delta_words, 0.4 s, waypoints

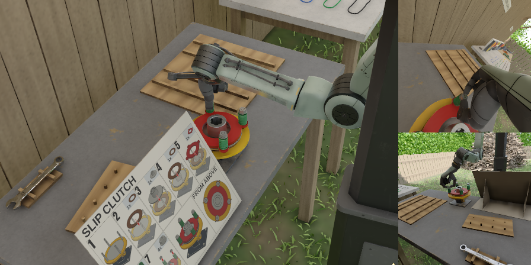R -31 1009 1185, 0 100 0, 13 0 99, 6, tips 21 37 129, 24 71 131, 8 54 76, -14 51 67. Base. Camera 1149, -4 69 72, 100 6 0

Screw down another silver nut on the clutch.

R left 1 near 2 cw 33 close 6t501504499i501497499m500500500r500500500 B500500500
